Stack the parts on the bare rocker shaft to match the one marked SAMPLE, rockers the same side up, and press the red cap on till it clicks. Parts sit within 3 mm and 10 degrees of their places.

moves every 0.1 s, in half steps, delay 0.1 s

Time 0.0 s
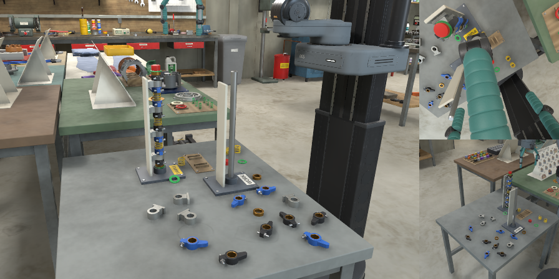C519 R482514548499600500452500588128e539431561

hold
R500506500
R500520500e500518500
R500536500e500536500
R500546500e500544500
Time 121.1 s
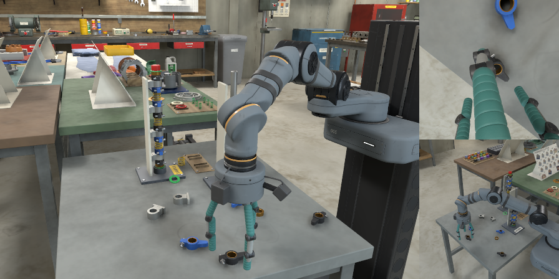C519 R514619412500600500468500595091e546525456

R502528499
R500516500498500501484
hold
R500502500
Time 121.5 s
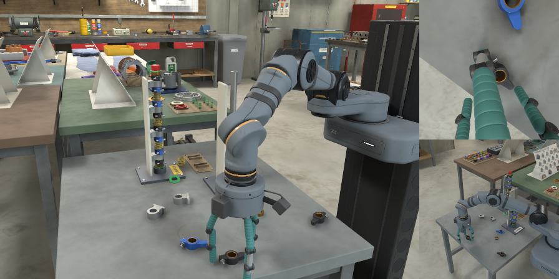C519 R514626412500600500469500595091e546528455

hold
hold
hold
R500496500500500500494
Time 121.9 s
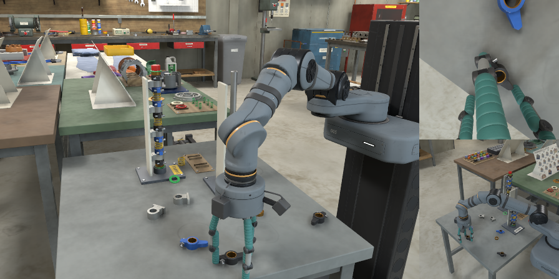C519 R514626412500600500469500595078e546528455

R500470504500498500500
R500440515500492500500
R501416543500476500500e505440548
R505408572502462499504e510422568
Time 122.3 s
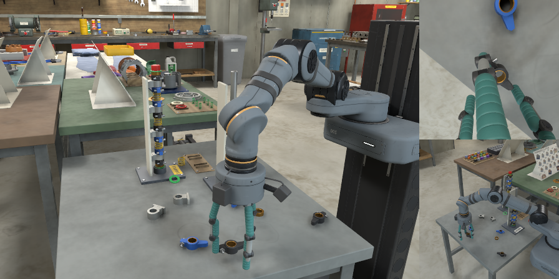C519 R514617414499600499464500593077e546523458

R508408588502456499500e514416579
R510410594503452497500
R510408594503450497500
R508408595504450498500
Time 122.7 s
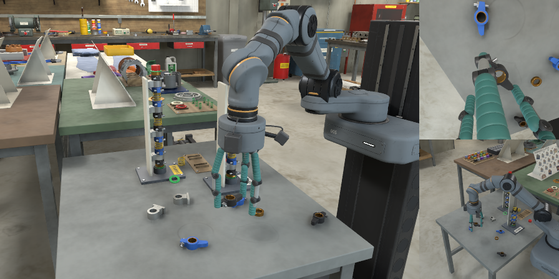C519 R515597433499600499434500575077e550505475

R509406592504450500500
R510404589504452498500
R510404589504452498500
R508406590504452500500
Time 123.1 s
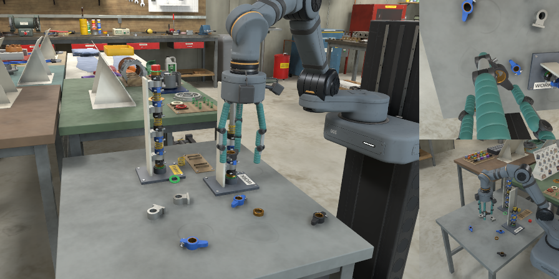C519 R517576453498600499411499545077e556490494

R509404587504452500500
R509404587504452498500
R509404587504452498500
R508404590502452499500
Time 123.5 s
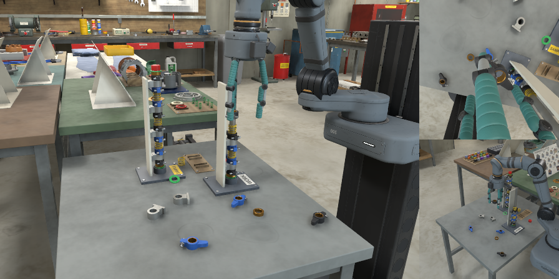C519 R519555473497600499401497510077e565482511

R507406591502452499500
R505410592504452498500
R500424591503452497500
R498444590502454495500
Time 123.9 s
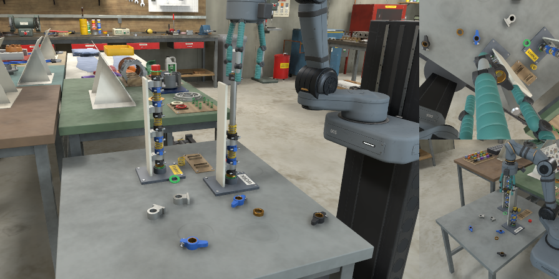C519 R521534493497600498404496472077e570480523

R497474584504464494500
R497498569505474496500
R497504538504484498500
hold
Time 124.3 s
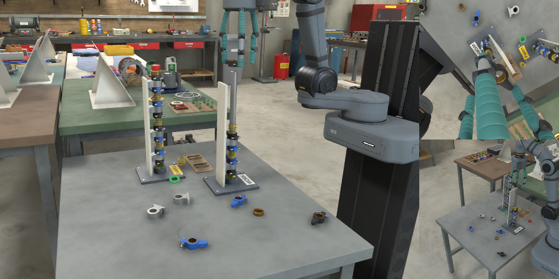C519 R520530510500600500414500449077e570480530

hold
hold
hold
hold
R503506512
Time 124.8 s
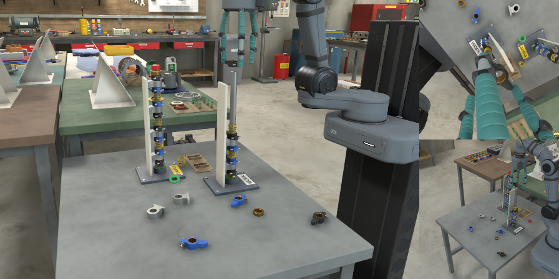C519 R520530510500600500414500448077e570480530

R505512522
R505510522
R504510514
R502512506
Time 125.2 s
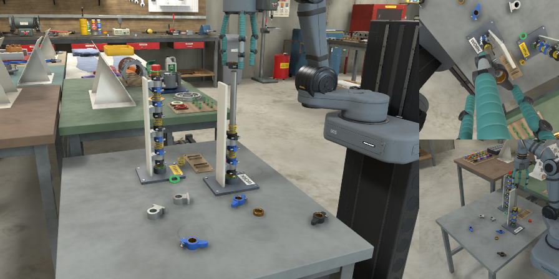C519 R521532514500600500414500448077e572479533

R501514502
R500520500
R500528500498500501500
R500538500495500509500
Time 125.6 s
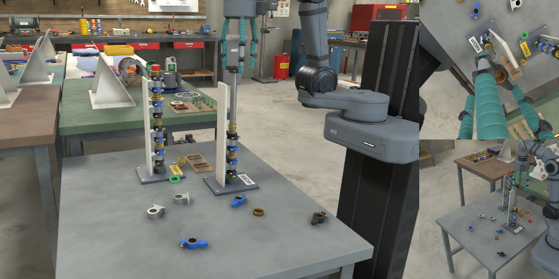C519 R521535515500600500414500448077e574479534

R501546502490500517500
R501556502486500523500e569494549
R500568500481500528500
R500582500481500528500
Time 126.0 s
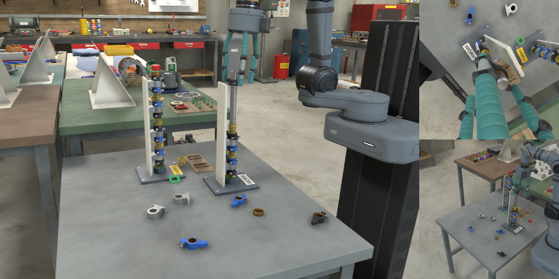C519 R521546515489599494415488449076e584478540

R500592500486500523500
R500592500492500512500
R503584501
R503566501
